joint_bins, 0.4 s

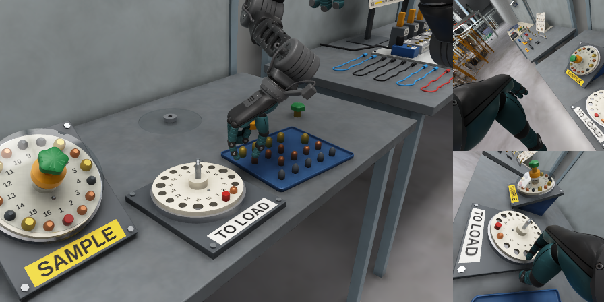R joints 8 23 -52 102 -17 -87 88, 419 -128 80, 0 0 -100, 83 -56 0, 14, tips 15 26 124, 15 68 126, 7 43 71, -10 40 66. L joints 27 -7 -20 122 -11 -115 15, 499 94 436, 0 0 -100, -100 0 0, 96, tips 15 12 123, 21 -106 124, 4 -106 125, -13 -107 122. Torso joints 562. Base. Camera 1038 378 507, -65 -60 -47, -68 73 1

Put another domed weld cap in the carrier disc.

95 159 124 160 117 132 148 38 128 128 128 128 128 128 127 129 130 128 128 128 128 128 128 128 128 128 128 255 128 128 128 128 128 128 128 128 128 128 128 128 128 128 128 128
